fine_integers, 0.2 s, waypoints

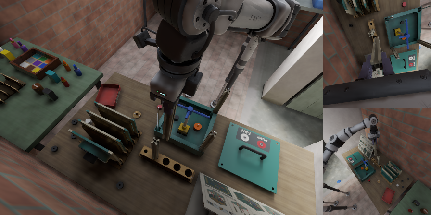R 859 -30 441, 0 0 -100, -100 2 0, 22. Base. Camera 1059 35 748, -50 -22 -84, -45 89 3
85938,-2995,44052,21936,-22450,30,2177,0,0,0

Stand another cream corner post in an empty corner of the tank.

81926,-6143,47052,21764,-22645,29,1184,-52,-60,0
